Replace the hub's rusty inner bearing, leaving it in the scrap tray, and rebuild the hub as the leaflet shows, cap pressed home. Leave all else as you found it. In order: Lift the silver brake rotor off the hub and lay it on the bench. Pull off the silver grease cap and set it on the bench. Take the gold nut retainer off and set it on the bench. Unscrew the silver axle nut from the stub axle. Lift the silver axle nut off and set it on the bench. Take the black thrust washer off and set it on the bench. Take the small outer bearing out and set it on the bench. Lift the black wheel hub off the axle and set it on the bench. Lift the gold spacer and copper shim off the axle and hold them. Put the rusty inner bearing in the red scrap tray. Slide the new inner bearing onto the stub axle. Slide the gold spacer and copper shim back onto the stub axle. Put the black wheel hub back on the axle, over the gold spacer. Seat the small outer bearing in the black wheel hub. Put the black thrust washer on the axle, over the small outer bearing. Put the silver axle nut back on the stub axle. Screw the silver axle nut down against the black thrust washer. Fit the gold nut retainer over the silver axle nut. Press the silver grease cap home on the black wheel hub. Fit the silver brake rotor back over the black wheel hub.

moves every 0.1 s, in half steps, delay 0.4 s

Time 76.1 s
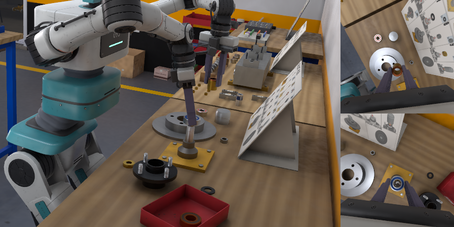C521 R533632573524597499499500400051e480544512 L552616631500600500585500447034e528551703

hold
hold
hold
R500502500500500500521
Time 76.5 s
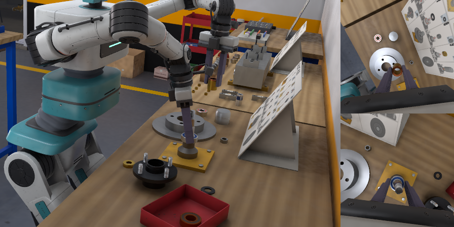C521 R533645573524597500499500400051e484550513 L552616631500600500585500447034e528551703

hold
hold
hold
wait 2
R500494500
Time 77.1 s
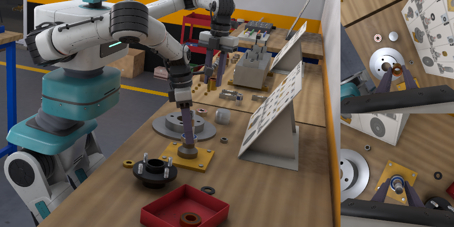C521 R533645573524597500499500400057e484550513 L552616631500600500585500447034e528551703

R500470500
R500444500 L498498494
R500420500 L490496470
R500408500 L480494441
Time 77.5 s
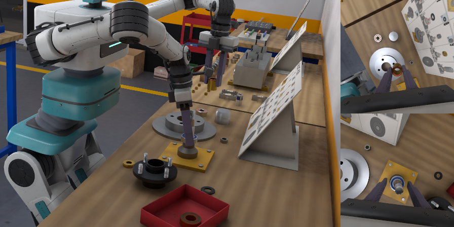C521 R533645573524597500499500400072e484550513 L552616631500600500585500447034e528551703

R499404498 L473492418e517474431
R496410495501500502504 L468490405e515472419
R483440468500502506500 L466490400e512478411
R466478437499506509500 L466492400e510484410
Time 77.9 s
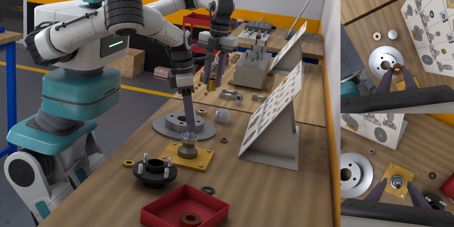C521 R533632573525597500499500400072e481545512 L551616627500600500585500447034e529550701

R457506422501506510500 L466494400e505488408
R454522419502506512500 L466496400e499490408
R454534420500506513500 L466498400
R455538422498508513500 L467500403
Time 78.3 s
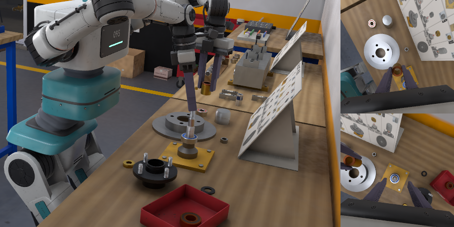C521 R529616567521598499497500400076e471539507 L543614604500600501585500447034e533544678

R456544424500508513500e454528458 L472502417
R458548425500506513500 L478502434
R460554431500506513500 L488502464
R464558436499506511500 L496500489
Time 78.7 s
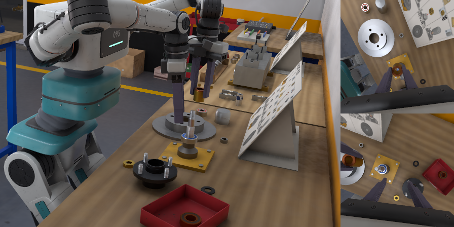C521 R520621551514599499493500400076e463543497 L536613585500600501585501447034e533543662

R470552449501506510500
R477542463501504508500
R489526480 L501500502
hold
